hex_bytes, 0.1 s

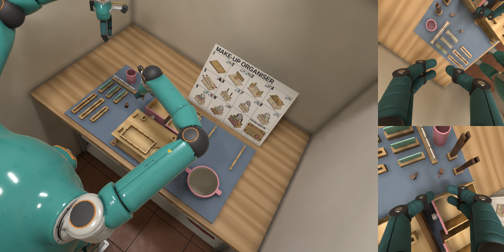R -26 884 705, -8 91 40, 81 -18 56, 22, tips 0 -20 145, 12 19 147, -12 19 147. L -195 695 810, -1 100 0, 8 0 -100, 16, tips 0 17 145, 12 -16 146, -12 -16 146. Base. Camera 1020, 15 84 53, 98 -17 0

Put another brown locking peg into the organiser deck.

8C683E8BC7F284B7EBD30800800800800800800800800800800800800800800800DEF800800800800800800800800800800800800
